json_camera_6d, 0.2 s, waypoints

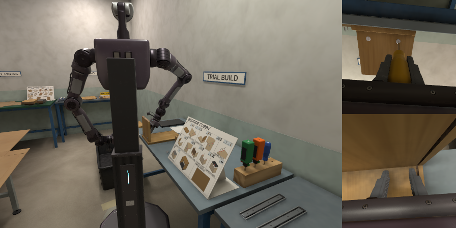R -189 160 1469, -50 87 -1, -40 -22 89, 36. L -352 183 1403, 91 -10 39, -41 -22 89, 27. Base. Camera 556, 0 -97 -24
{"right": {"position": [-0.189, 0.160, 1.469], "rotation": [-0.769, -0.444, -0.460, -0.404, -0.220, 0.888], "gripper": 0.036}, "left": {"position": [-0.352, 0.183, 1.403], "rotation": [0.006, 0.970, 0.244, -0.406, -0.221, 0.887], "gripper": 0.027}, "base": [0.000, 0.000, 0.000]}

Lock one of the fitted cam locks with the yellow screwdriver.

{"right": {"position": [-0.195, 0.161, 1.467], "rotation": [-0.769, -0.444, -0.459, -0.404, -0.220, 0.888], "gripper": 0.036}, "left": {"position": [-0.344, 0.183, 1.404], "rotation": [0.007, 0.970, 0.244, -0.406, -0.221, 0.887], "gripper": 0.000}, "base": [0.000, 0.000, 0.000]}
